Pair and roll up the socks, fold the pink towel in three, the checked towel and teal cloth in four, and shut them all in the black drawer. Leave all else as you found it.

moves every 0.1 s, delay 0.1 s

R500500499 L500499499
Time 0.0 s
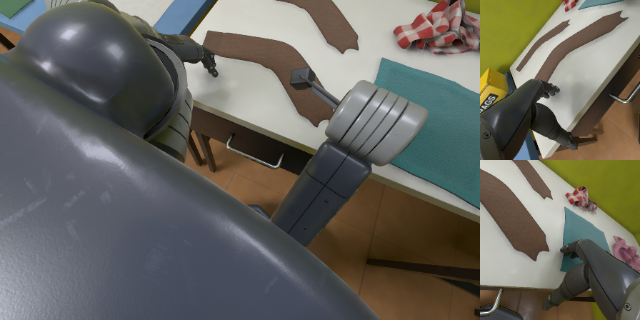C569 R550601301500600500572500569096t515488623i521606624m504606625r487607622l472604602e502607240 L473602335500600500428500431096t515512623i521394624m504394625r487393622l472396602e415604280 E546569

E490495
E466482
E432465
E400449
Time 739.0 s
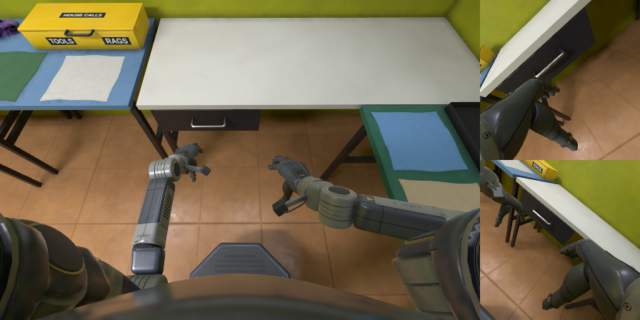C562 R528654311483598510475486596096t515488623i521601626m504606626r488606622l473601604e618590258 L457687342506600505486506401096t515513623i521394624m504394625r487393622l472395602e452631236 E500562

R506500499 L490486483501502499500e522495488
R506499500 L491485483
R506499500 L491484483500501499500
R505500499 L491483484501501499500
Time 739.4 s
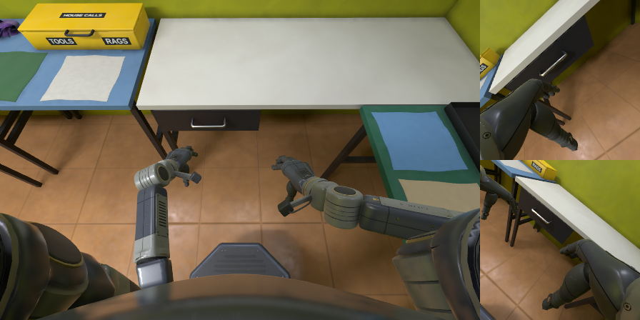C562 R531655312483598510475486596096t515488623i521601626m504606626r488606622l473601604e619588256 L453680335508600506485507401096t515513623i521394624m504394625r487393622l472395602e461629231 E500562

R505500499 L491483484501501499500
R506499499 L491483484501501499500
R506499499 L490482485501501499500
R505500499 L491482485500502499500
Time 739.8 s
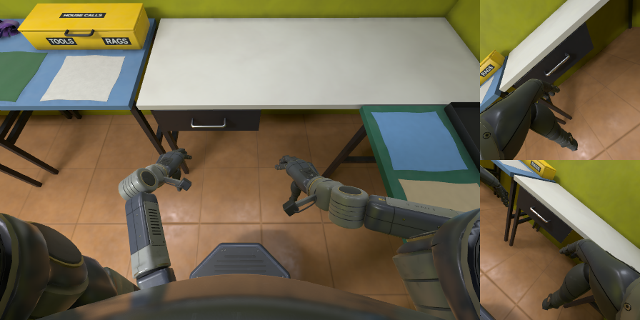C562 R534654312483598510475486596096t515488623i521601626m504606626r488606622l473602604e620585255 L449673329509599508483510402096t515513623i521394624m504394625r487393622l472395602e466627227 E500562

R505500499 L491481485500502498500
R505499499 L490480486
R504499499 L490480486501501499500
R504500499 L492482488501501499500
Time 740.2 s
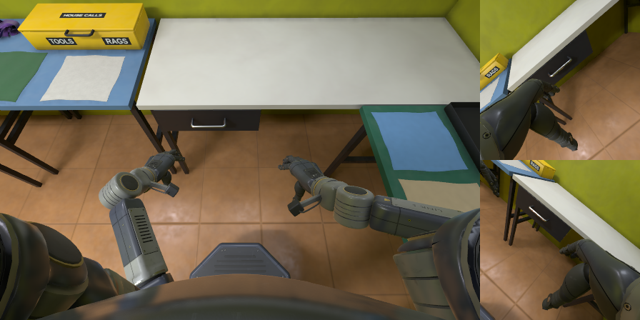C562 R536654311483598510475486596096t515488623i521601626m504606626r488606622l472602604e621583253 L445664323511599509481511402096t515513623i521394624m504394625r487393622l472395602e469626226 E500562

R504500499 L493485490
L495488493500500499500
R501499500 L496492495
L497496497
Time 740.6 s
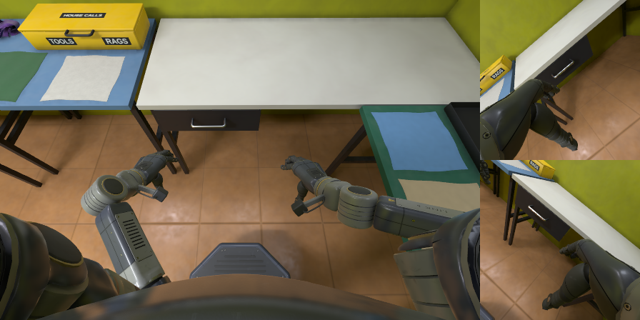C562 R538655311483598510475486596096t515488623i521601626m504606626r488606622l472602604e622582252 L443658319512599510481512403096t515513623i521394624m504394625r487393622l472395602e469626226 E500562

hold
R500500499
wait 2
L500500499501501500500
hold
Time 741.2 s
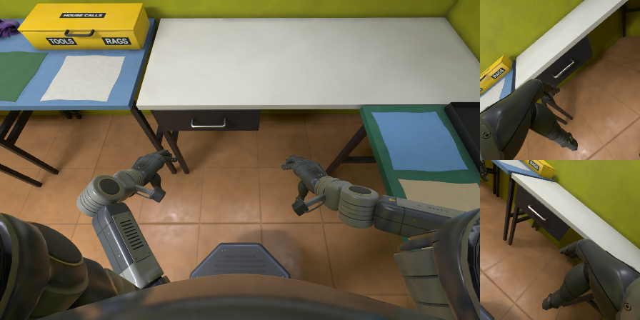C562 R538655312483598510475486596096t515488623i521601626m504606626r488606622l472602603e622582252 L443658319512599510481512403096t515513623i521394624m504394625r487393622l472395602e469626226 E500562

L499500499500500500500
hold
hold
hold
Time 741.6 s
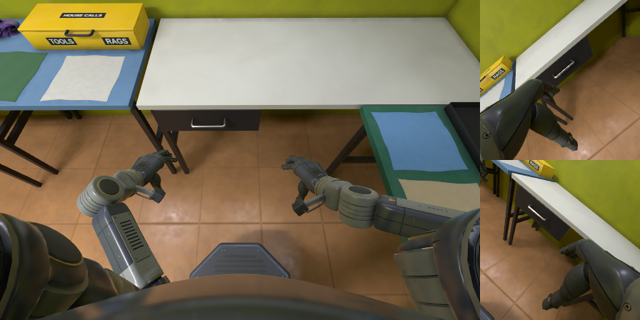C562 R538655312483598510475486596096t515488623i521602626m504606626r488606622l472602603e622582252 L443658319512599510480512403096t515513623i521394624m504394625r487393622l472395602e469626226 E500562

hold
hold
hold
hold
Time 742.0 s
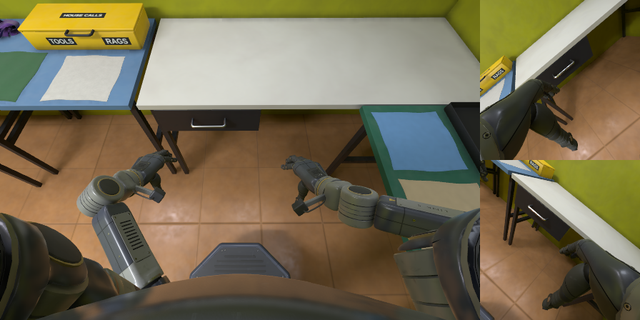C562 R538655312483598510475486596096t515488623i521602626m504606626r488606622l472602603e622582252 L443658319512599510480512403096t515513623i521394624m504394625r487393622l472395602e469626226 E500562

done
